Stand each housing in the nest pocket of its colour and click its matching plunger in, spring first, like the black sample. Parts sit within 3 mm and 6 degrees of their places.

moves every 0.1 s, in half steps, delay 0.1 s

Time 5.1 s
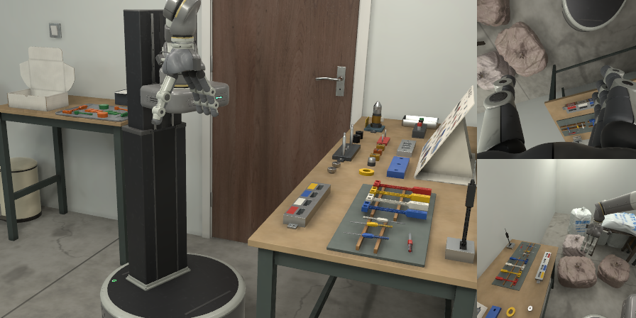C517 R463580618500600500570500571153t500408676i530590678m500590678r470590678e456466706

hold
R500496500
R500486500e500488500
R500474500e500472500
R500464500e500462500
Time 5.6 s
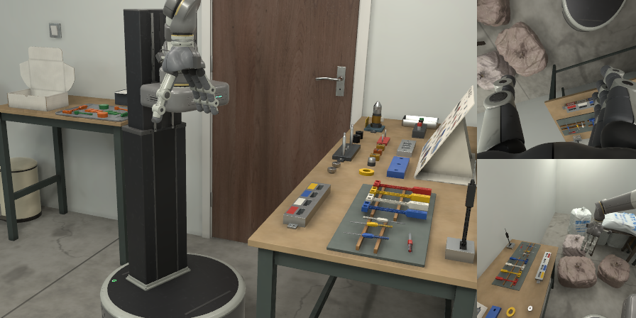C517 R463577618500600500570500571153t500408676i530590678m500590678r470590678e456464706

R499456502e499458502
R500448500e500456504
R500452500e499458502
R500460500e500460500
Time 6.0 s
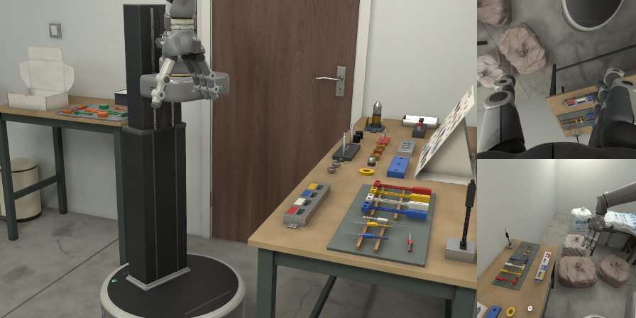C517 R463566618500600500570500571153t500408676i530590678m500590678r470590678e456454707

R500462500e500460500
R500460500e500460500
R500458500e500460500
R500462500e501460498
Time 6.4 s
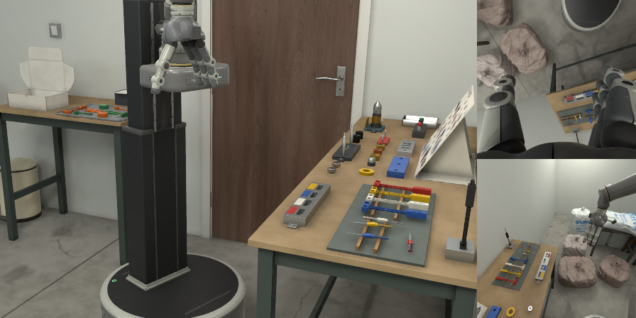C517 R463557618500600500570500571153t500408676i530590678m500590678r470590678e456445707

R500460500e500460500
R500462500e500460500
R500460500e500460500
R500460500e500460500
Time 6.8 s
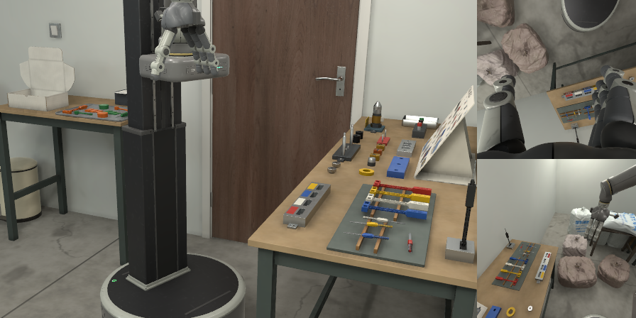C517 R463549618500600500570500571153t500408676i530590678m500590678r470590678e456436707

R500462500e500460500
R500464500e501460498
R500472500e500462496
R500484500e500474496
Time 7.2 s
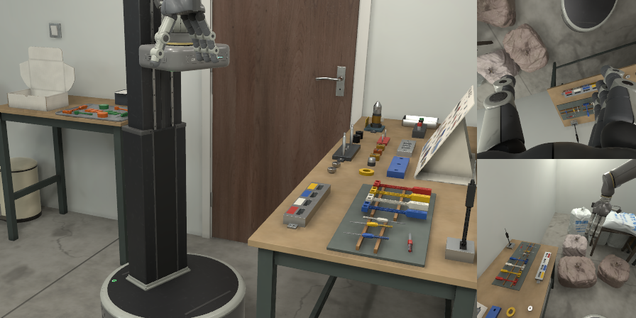C517 R463541618500600500570500571153t500408676i530590678m500590678r470590678e456428706

hold
R500498500
hold
hold
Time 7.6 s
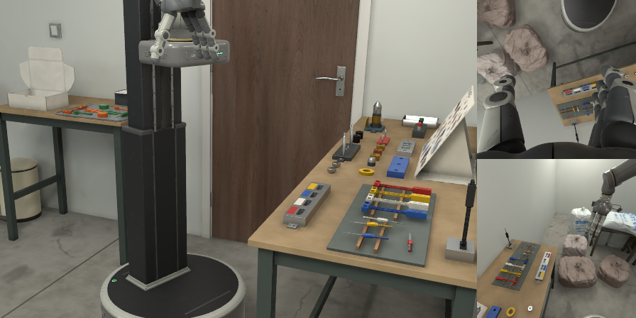C517 R463540618500600500570500571153t500408676i530590678m500590678r470590678e456426706

hold
B500500498
B500500488
B500500473
B500500458
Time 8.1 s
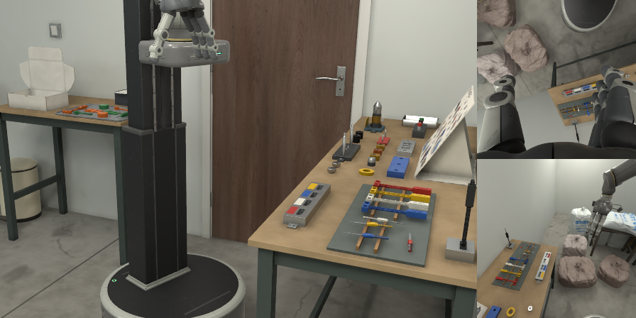C517 R460540618500600500572500570153t500408676i530590678m500590678r470590678e454426705

R496500500 B500500447
B500500438
B500500432
R498498499 B500500430
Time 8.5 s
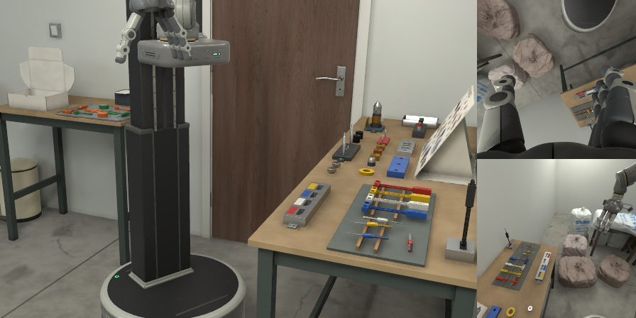C517 R436540616500600500583500556153t500408676i530590678m500590678r470590678e444426704

B500500433
R500500500 B500500438
B500500447
B500500459
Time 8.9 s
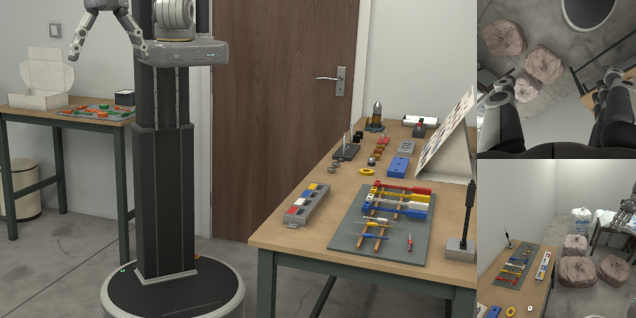C517 R408540620500600500592500539153t500408676i530590678m500590678r470590678e434426704

B500500474
R503500499 B500500489
R504500500 B506500502
B517500511
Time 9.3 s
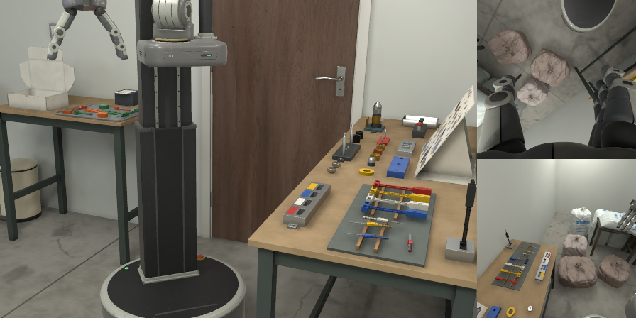C517 R399540622500600500595500533153t500408676i530590678m500590678r470590678e432426703

B530500518
B541501524
R504500495 B550501530
B557502533
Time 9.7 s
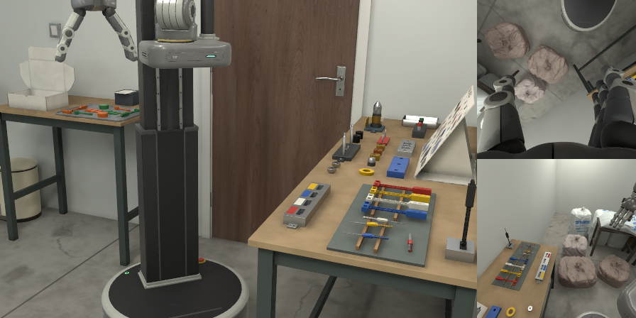C517 R413540606500600500592500538153t500408676i530590678m500590678r470590678e442426687

R503500499 B561502536
B563502536
B561502534
B556502532
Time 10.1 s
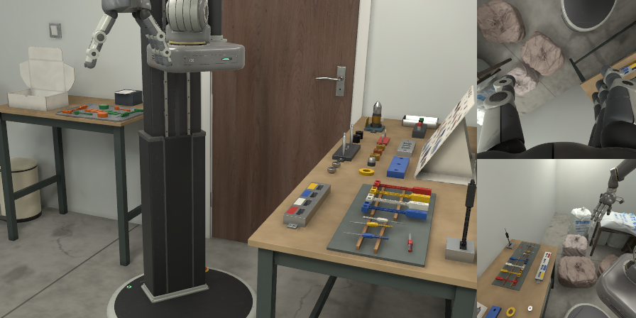C517 R436540582500600500588500547153t500408676i530590678m500590678r470590678e455426668

B549502528
B540501522
B528501515
R495498502 B515500509
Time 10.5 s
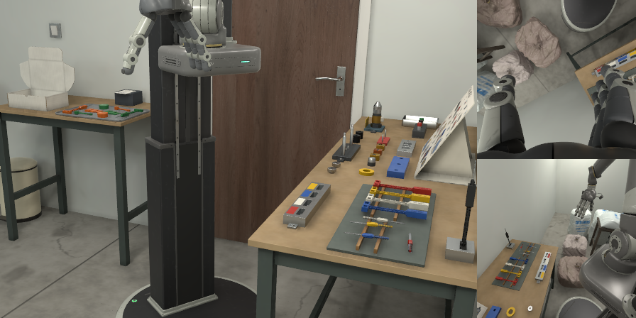C517 R462540560500600500584500555153t500408676i530590678m500590678r470590678e473426647

hold
hold
hold
hold
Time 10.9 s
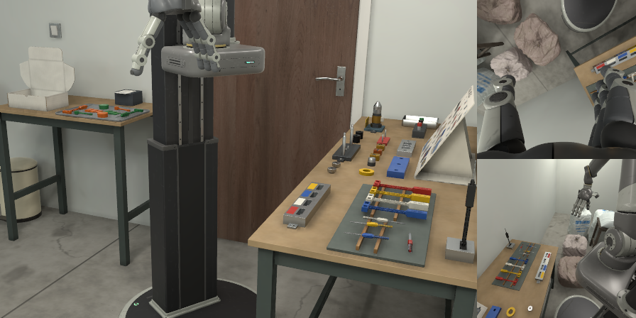C517 R464540559500600500583500556153t500408676i530590678m500590678r470590678e474426646

hold
hold
hold
Ri500502499r500502499
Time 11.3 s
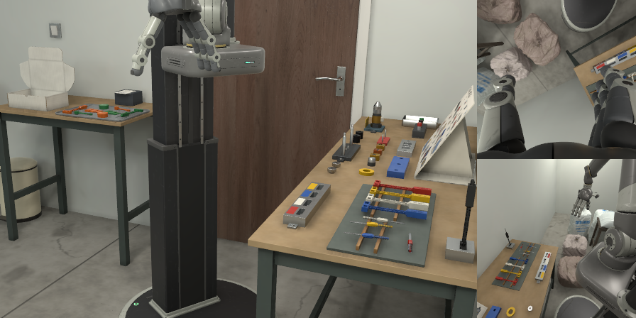C517 R464540559500600500583500556153t500408676i530590678m500590678r470590678e474426646

Ri500510495r500510495
Ri500520490r500520490
Ri500523487r500523487
Ri500524484r500524484
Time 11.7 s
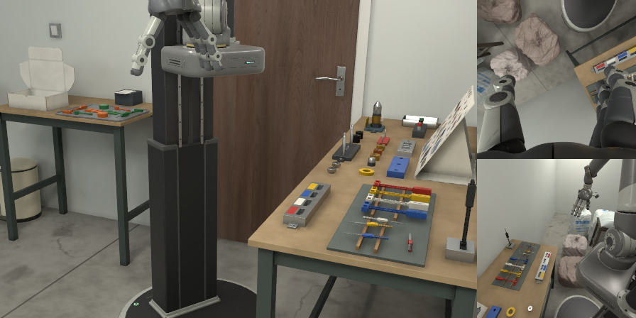C517 R464540559500600500583500556153t500408676i530604672m500590678r470604672e474426646

hold
Ri500510492r500510492
hold
hold
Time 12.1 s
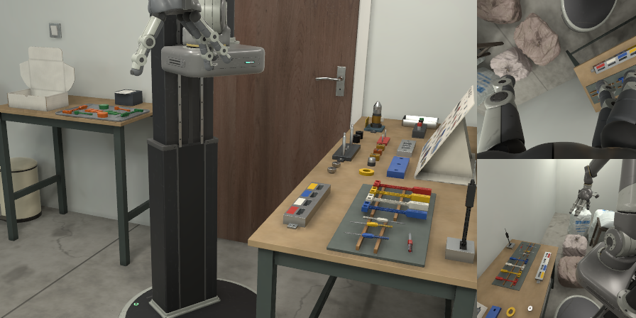C517 R464540559500600500583500556153t500407676i530623658m500590678r470623658e474426646

R514504503500506500500t500508500i500501499m500493500r500501499
R529510507502512501500t500512500m500488500
R548518510502518501500t500511500m500489500
R561522514502524501500t500509499m500490499
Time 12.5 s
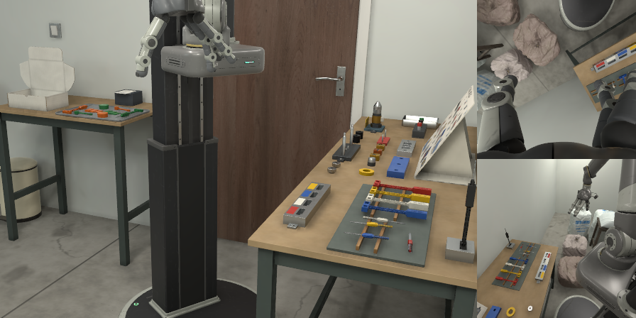C517 R468542560500600501586500550141t500416677i530624657m500581679r470624657e476426646

R576528520502528501500t500508499m500489499
R588532522502532501500t500507500m500489500
R594532524504536501500t500507500m500488500
R594532524502536501500t500507500m500488500
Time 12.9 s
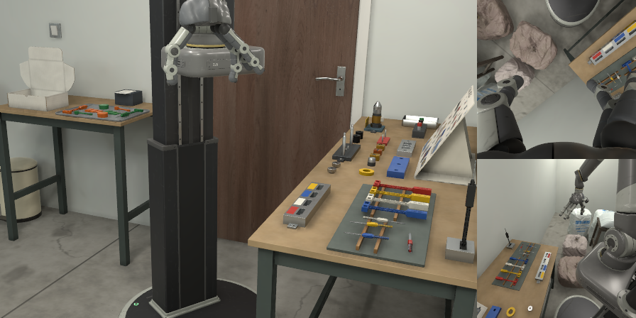C517 R486548564499600502596500529120t500425676i530624657m500568678r470624657e482427646

R591534526503536499500t500507500m500488500
R591534526503536499500t500508500m500488500
R593532526502536501500t500508499m500488500
R593532526502536501500t500509500m500488500
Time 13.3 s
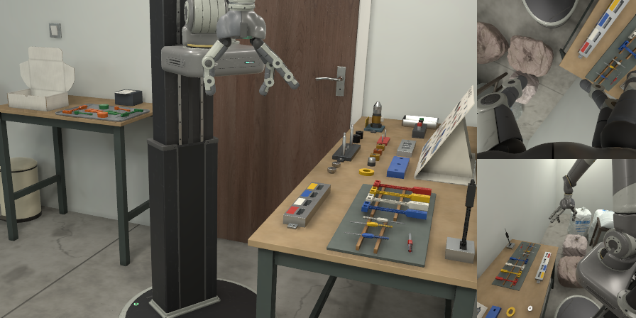C517 R506556569499600504600501501097t500433676i530624657m500553678r470624657e490429644

R592534528501534498500t500509500m500488500
R591534526501534498500t500510500m500488500
R590532527502536501500t500510500m500488500
R592532528500536500500t500510500m500488500
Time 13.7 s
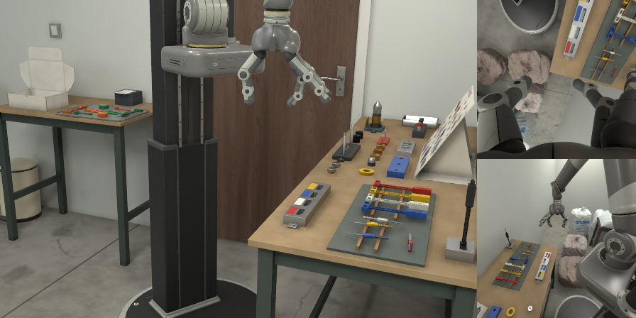C517 R527563575500600506597501474073t500443676i530624657m500539678r470624657e499432642

R592534528500536500500t500511500m500489500
R590534529500536500500t500511500m500495500
R590534529500536500500t500512500m500496500
R590534529498536499500t500512500
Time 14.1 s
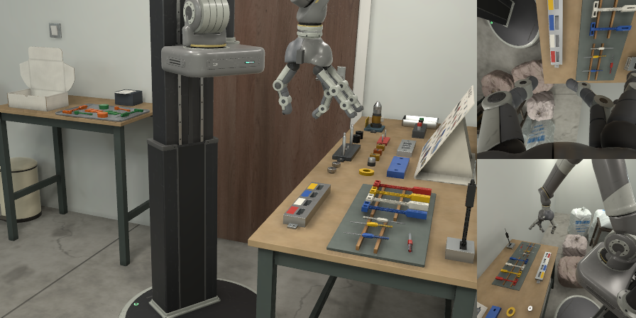C517 R545570581501600506587502451052t500453676i530624657m500528678r470624657e507435641

R590536529498536499500t500512500m500498500
R587536530498534499500
R587536530498534499500t500506498i500498502m500490497r500498502
R587538530498536499500t500504500i500501500m500499500r500501500
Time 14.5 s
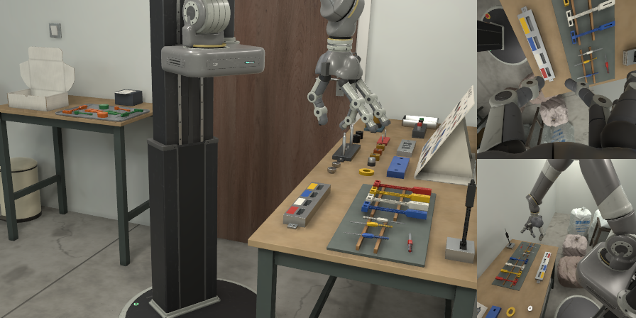C517 R567579588501600505568502427036t500467676i530624657m500526678r470624657e524443642

R586540532497536501500t500505499i500499501m500494499r500499501
R584540531497536501500t500512497i500495504m500487495r500495504
R582540531496536499500t500501500i500499500m500501500r500499500e564540528
R579542529496534499500t500500501i500505496m500508502r500505496
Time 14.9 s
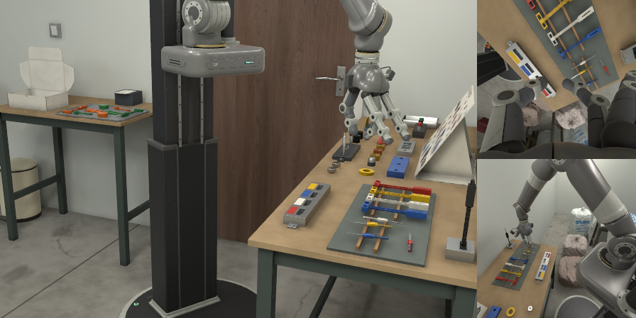C517 R586588595501600503545502411018t500474674i530619662m500515675r470619662e538452646

R580544532496534500500i500503497r500507494
R578546531496536500500t500498501i500503497m500506502
R574548530496536500500i500505496
R571550528496536500500i500503497
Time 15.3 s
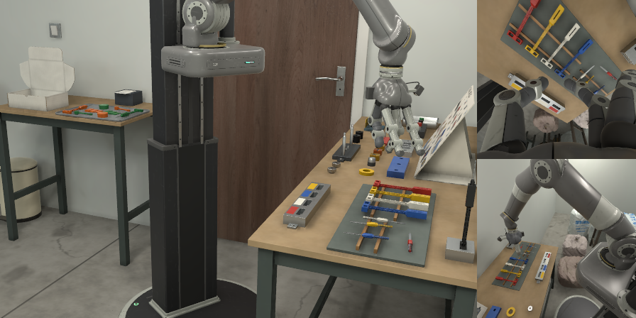C517 R604598602501600500519500402031t500472676i530618663m500526678r470624658e552464653

R568552529496534500500
R566556529494534500500i500505496
R561558526494536500500i500507494
R555560524494534500500
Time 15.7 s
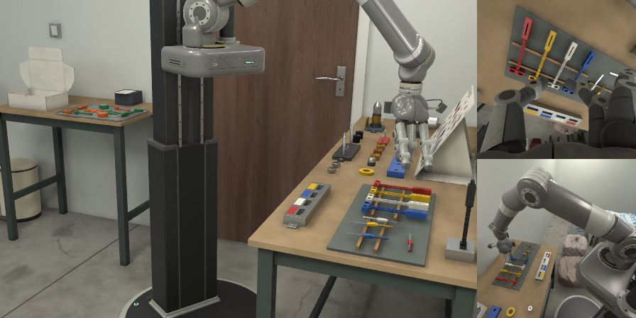C517 R619610608499600497491496400031t500472676i530619662m500526678r470624657e563479660

R546558520494530500500
R536552517494526498500
R525542512496520499500
R517532507496516499500
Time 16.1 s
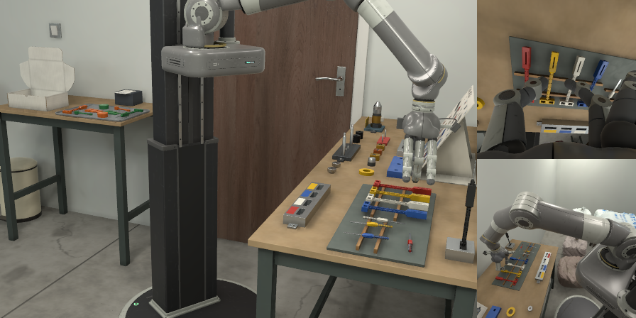C517 R628622612497600493469493405031t500472676i530624658m500526678r470624657e569494665

R511524504498512499500
R507516505498506499500
R504508501498504499500
hold
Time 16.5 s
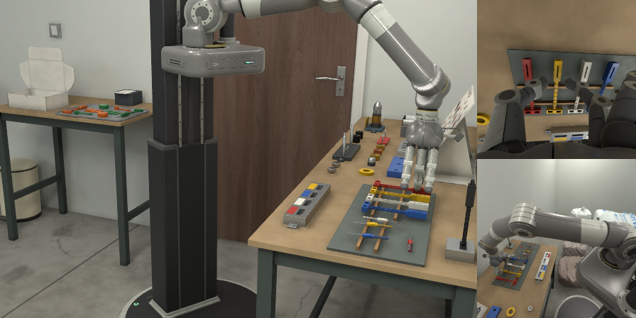C517 R631627613497600492462491408031t500472676i530624657m500526678r470624657e570498666

hold
hold
R500500500
R498508499
R495520496
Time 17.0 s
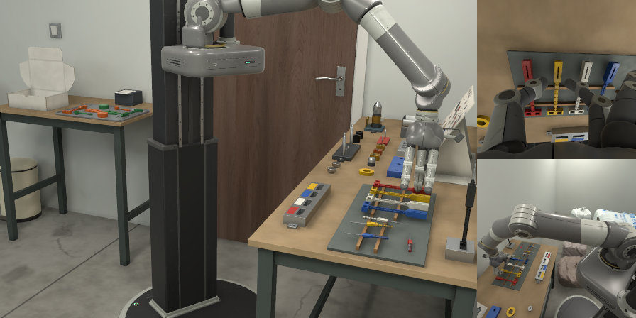C517 R631627613497600492461491408031t500472676i530624657m500526678r470624657e570499666

R493528495
R496530499
R500528500
R500522500
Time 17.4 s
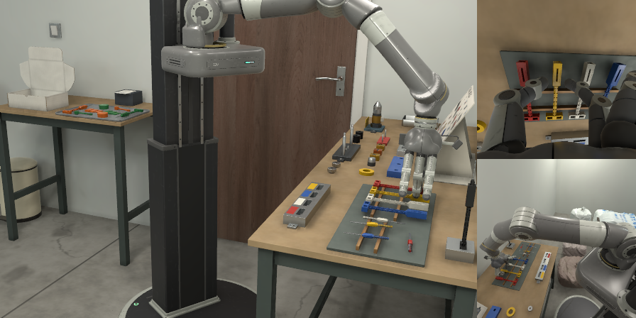C517 R630633613497600492461491408031t500472676i530624657m500526678r470624657e571504665

R500512500t500505500m500494500
R500508500
Rt500505500m500494500
Rt500505500m500494500
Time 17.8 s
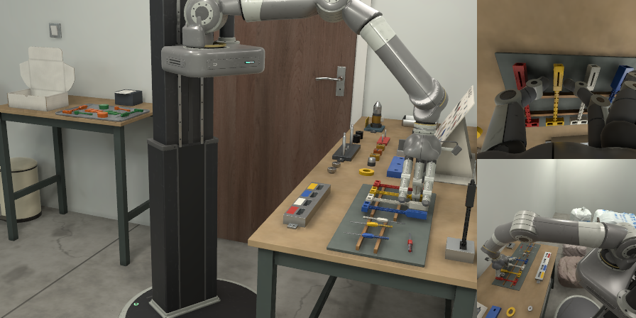C517 R630636613497600492461491408023t500475676i530624657m500521678r470624657e571505664

Rt500505500m500494500
Rt500505500m500494500
R500496500t500505500m500494500
R500490500t500508497i500499501m500486494r500499501
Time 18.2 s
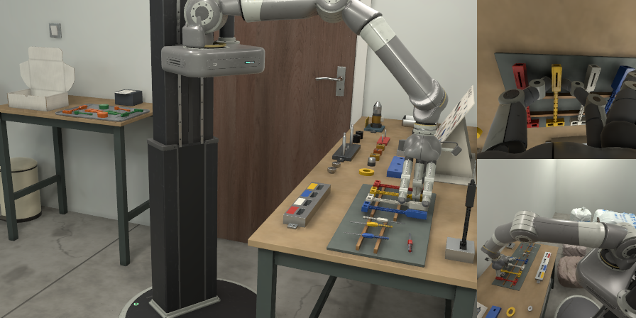C517 R630636613497600492461491408014t500480676i530624657m500517679r470624657e571505664

R500484500t500516492i500495504m500473486r500495504
R499478502t500523488i500491507m500463478r500491507
R500476500i500492507m500465480r500492507
R500478500t500524489i500492506m500465480r500492506
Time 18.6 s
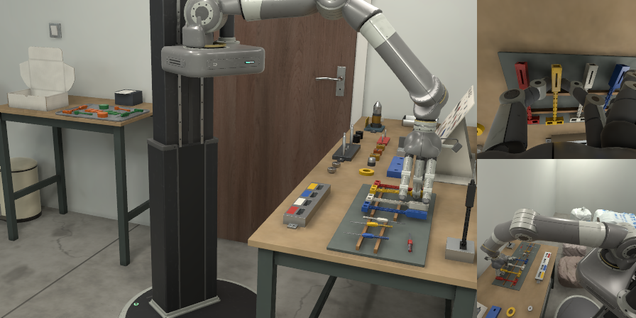C517 R630632613497600492461491408010t500481675i530618663m500514678r470618663e570501665

R498486499i500492506r500492506
Ri500492505r500492505
R500498500i500492505r500492505
Ri500493504r500493504
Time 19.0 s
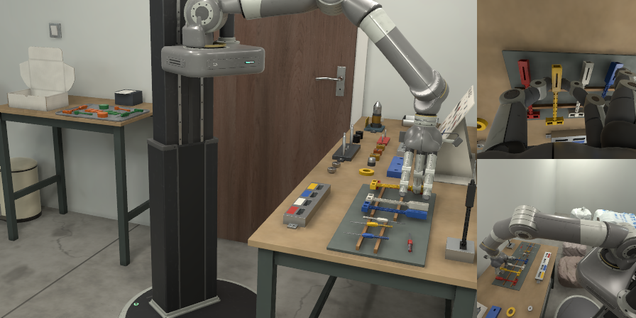C517 R630630613497600492461491408010t500481675i530608669m500514678r470609669e570500665

Ri500493504r500492504
R498496499499500497500
R496490500499500493500i500495503r500494503
R493482501498500488500i500496502r500494503
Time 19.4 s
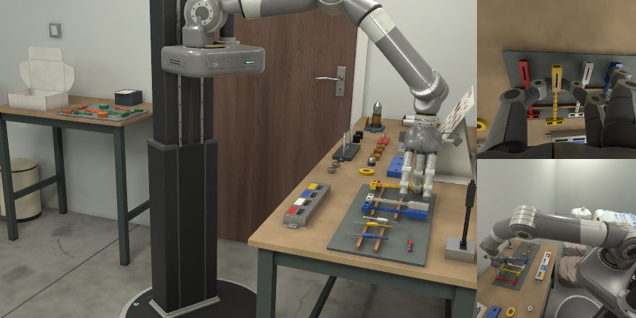C517 R630629612498600491461491408010t500481675i530601674m500514678r470600674e570497666

R488476502496500483500
R482472502496502479500
R475468503495502474500i500498500
R473468504493502474500
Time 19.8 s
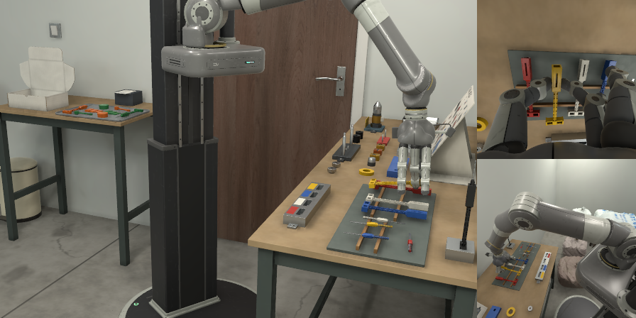C517 R628625613510599489460493409010t500481675i530598675m500514678r470595676e567487666

R471470503493504474500i500498501m500464480
R468472504493502474500
R466476504493502475500
R464478503494502476500
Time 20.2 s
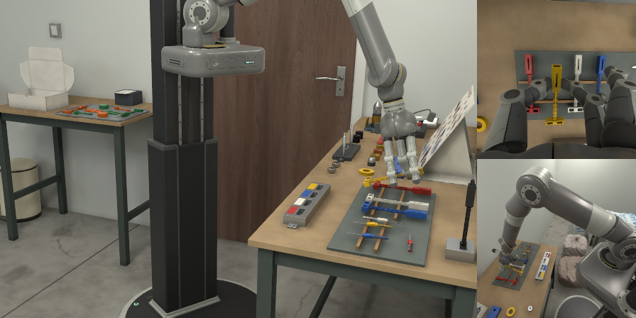C517 R621617614532593482457497410010t500481675i530596676m500514678r470595676e554468652

R464478503494500476500e424474392
R464478505493500474500e423486396
R460480508494502472500e423500402
R456480508494502472500e424510409
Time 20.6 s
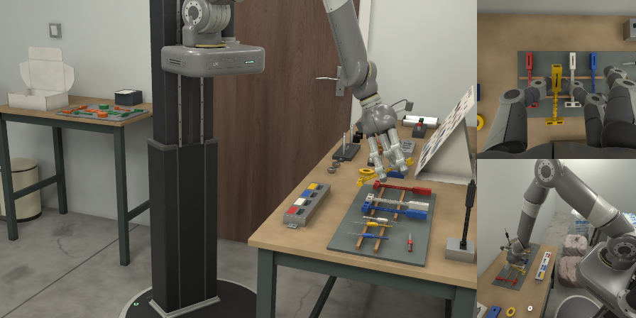C517 R614613615546586477456500410010t500481675i530595676m500514678r470595676e542464636

R449482508492500471500
R447484509492500471500
R446488511494502472500
R444490512492502471500
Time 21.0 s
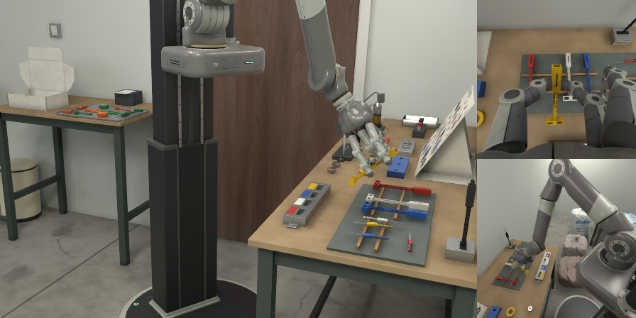C517 R602608617564571471456504410010t500481675i530595676m500514678r470595676e524468615

R441492513491502473500e446562431
R438494514491502473500
R437496513491502473500
R433498516491504473500
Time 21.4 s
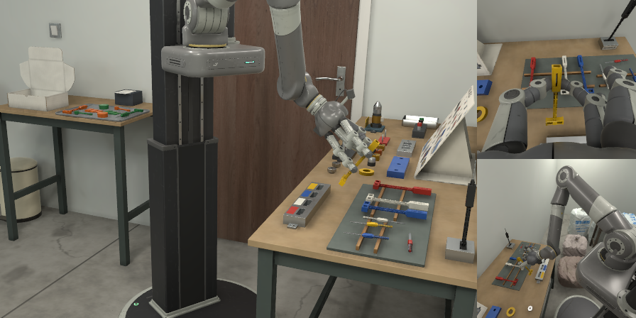C517 R590604620577555466455507411010t500481675i530595676m500514678r470595676e512482602

R428498519491504473500
R428500519491504475500
R432502518490504477500
R442504516490506481500
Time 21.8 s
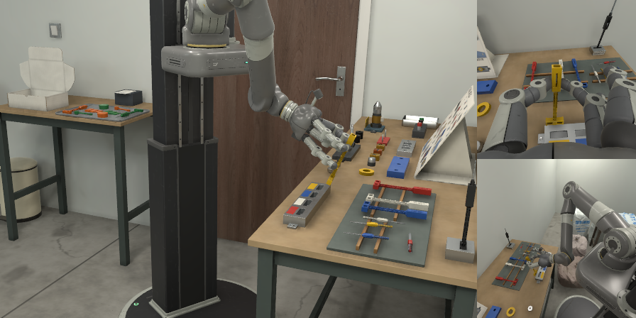C517 R575602624584537460454510412010t500481675i530595676m500514678r470595676e498502591

R452506513493506484500e453582483
R463506511496504490500
R477508508496504494500
R487508506497502497500
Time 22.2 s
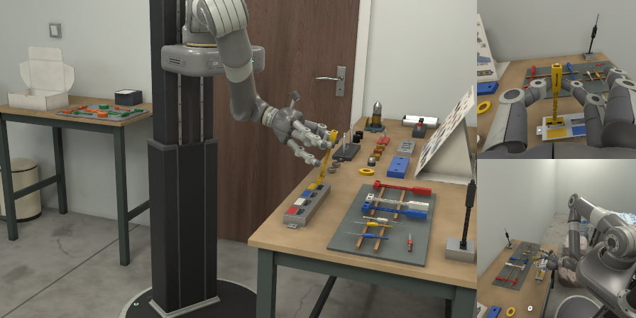C517 R566602627586526455452510413010t500481675i530595676m500514678r470595676e490516589

hold
hold
R500502500500502500500
hold
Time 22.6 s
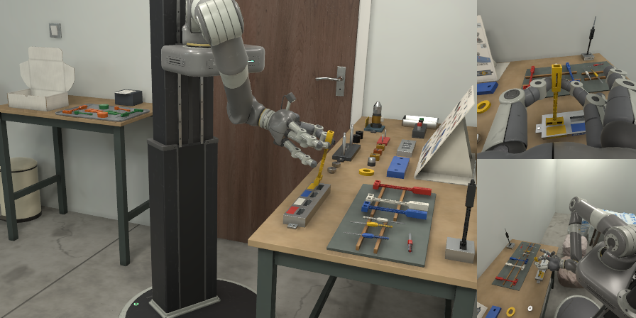C517 R565603627586524455451510413010t500481675i530595676m500514678r470595676e489518589

hold
hold
R505508498498500499500
R510516497497500497500
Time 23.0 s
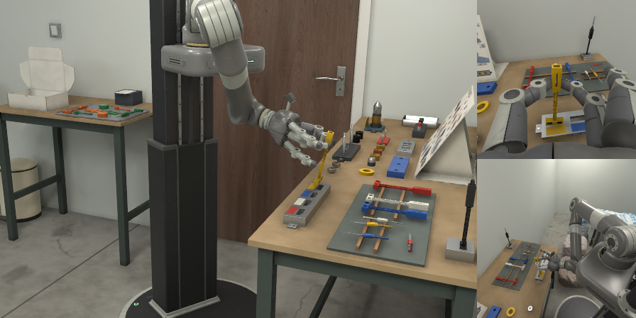C517 R565603627585524454451510414010t500481675i530595676m500514678r470595676e489519589

R507516499
R503512499
R503506499
R505502498
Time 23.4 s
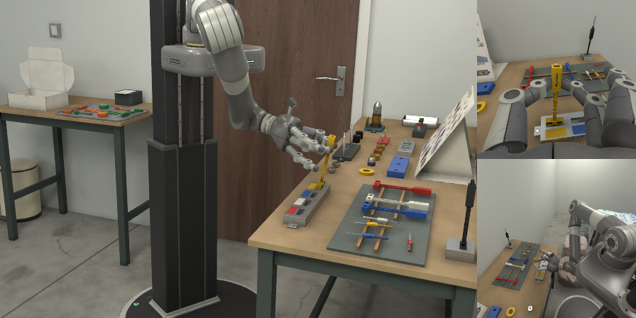C517 R566606626586522454451510414010t500481675i530595676m500514678r470595676e489522589

R504500495
R498500495498500499500
R490504504490500494500
R483506517482500486500
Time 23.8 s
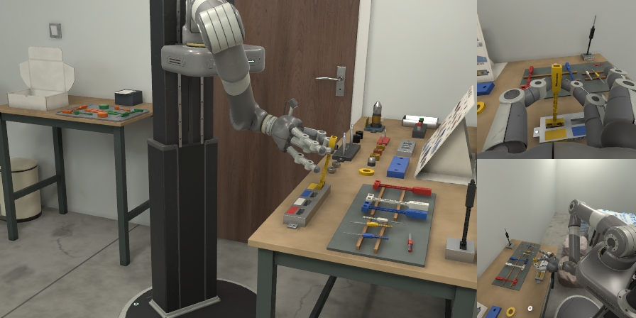C517 R566606626586521453451509413010t500481675i530595676m500514678r470595676e488525589

R479508526479498483500e485584511
R478510528479498483500
R486514518487500489500
R494514509
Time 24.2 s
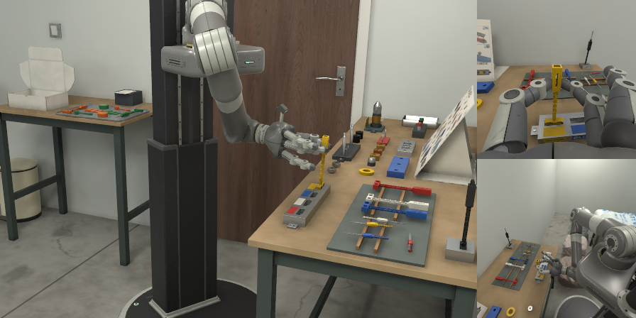C517 R562607630588506452452502412010t500481675i530595676m500514678r470595676e486538591

R499514502
R502512501
R500506500
hold
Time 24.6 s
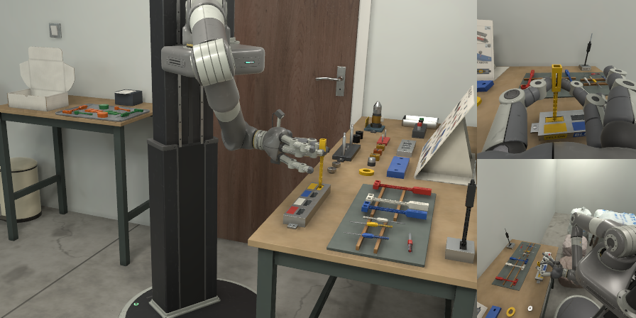C517 R562610631588503452452502412010t500481675i530595676m500514678r470595676e485543592

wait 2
Rt500512496m500481492
Rt500499500m500499500
Rt500499500m500501500
Rt500498500m500502500
R500502500t500497499m500503499
Rt500492500i500508496m500509500r500508496
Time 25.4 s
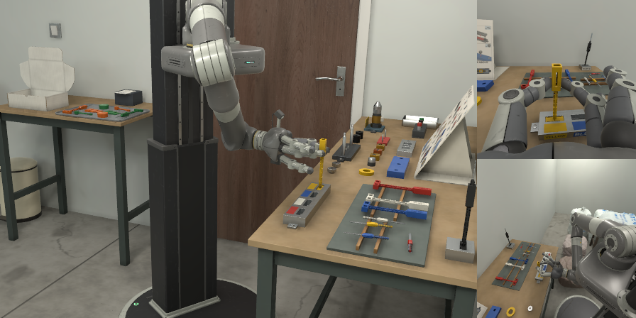C517 R562611631588503452452502412016t500479676i530595676m500517679r470595676e485543592

Rt500491500i500517491m500510500r500517491
Rt500495501i500517490m500507500r500520488
Ri500515490r500519487
Ri500510493
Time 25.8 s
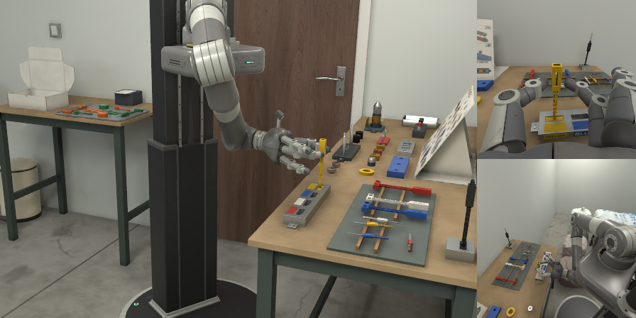C517 R562611631588503452452502412032t500471676i530611668m500526678r470612667e485543592

Ri500511491r500509492
Ri500508493
Ri500505496r500504497
Ri500505496
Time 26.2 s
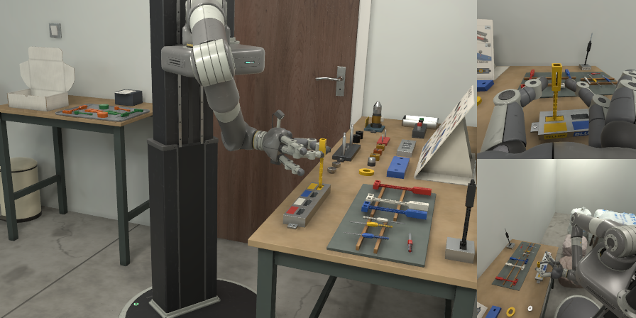C517 R562611631588503452452502412032t500471676i530620661m500526678r470622659e485543592

hold
R507496499501498503500
R520490493501498507500
R534484485506496513500i500502498
